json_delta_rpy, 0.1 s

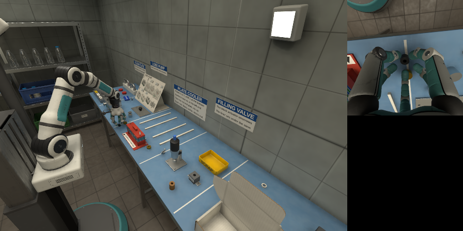R 430 412 32, -1 1 -100, 77 63 0, 38, tips 0 -27 147, 25 -8 146, 16 21 147, -16 21 146, -26 -8 146. Base. Camera 323 -829 786, 38 77 -51, 90 -44 0

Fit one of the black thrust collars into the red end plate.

{"arm": {"position": {"x": -0.2, "y": 0.2, "z": -4.5}}}
